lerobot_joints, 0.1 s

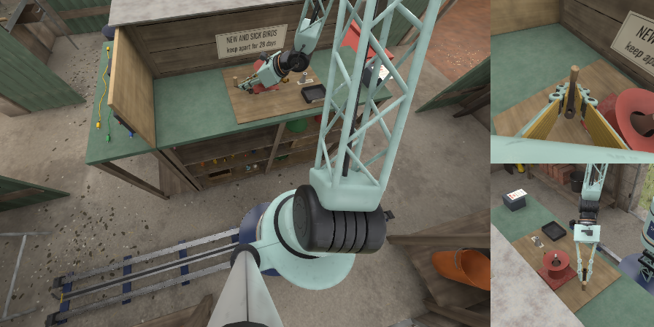R joints 17 43 129 109 44 10, 763 9 78, 50 53 -68, 73 -69 0, 15. Torso joints 157. Camera 38 195 703, 40 -11 -91, -26 -97 0
{"j1.pos": 16.8, "j2.pos": 43.1, "j3.pos": 128.7, "j4.pos": 109.3, "j5.pos": 43.7, "j6.pos": 10.4, "grip.pos": 9, "t1.pos": 156.7}

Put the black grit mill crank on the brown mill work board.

{"j1.pos": 16.4, "j2.pos": 45.9, "j3.pos": 129.6, "j4.pos": 114.2, "j5.pos": 44.7, "j6.pos": 5.5, "grip.pos": 0, "t1.pos": 156.8}
